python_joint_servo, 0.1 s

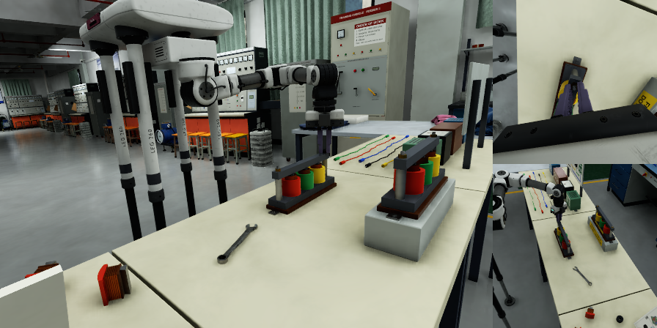R joints -83 97 91 118 84 86 25, 632 174 122, 0 0 -100, 87 50 0, 11. Torso joints 628. Base. Camera 1083 -609 312, -70 67 -25, 71 70 -7
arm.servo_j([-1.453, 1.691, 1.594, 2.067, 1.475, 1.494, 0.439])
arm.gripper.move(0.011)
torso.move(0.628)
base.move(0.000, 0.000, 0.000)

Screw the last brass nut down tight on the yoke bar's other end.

arm.servo_j([-1.454, 1.677, 1.586, 2.070, 1.484, 1.508, 0.896])
arm.gripper.move(0.000)
